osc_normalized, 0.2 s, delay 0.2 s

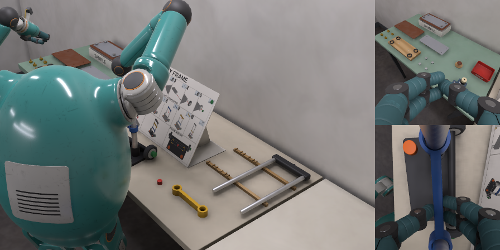R 359 -70 897, 4 4 -100, 81 -59 0, 7, tips 0 -11 144, 12 13 145, -12 13 146. L 542 298 1138, 77 -9 -64, -11 -99 1, 0, tips 0 10 143, 12 1 144, -12 1 144. Base. Camera -1141 -552 1823, 85 13 -52, 15 -99 -1

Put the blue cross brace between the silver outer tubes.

[-0.002, -0.001, 0.076, 0.000, 0.000, 0.000, 0.71, 0.000, -0.040, 0.001, 0.000, 0.029, 0.001, 0.000, 0.029, 0.001, 0.000, 0.000, 0.000, 0.000, 0.000, 0.000, 1.00, 0.000, 0.054, 0.024, 0.000, -0.045, 0.024, 0.000, -0.045, 0.024, 0.000, 0.000, 0.000]
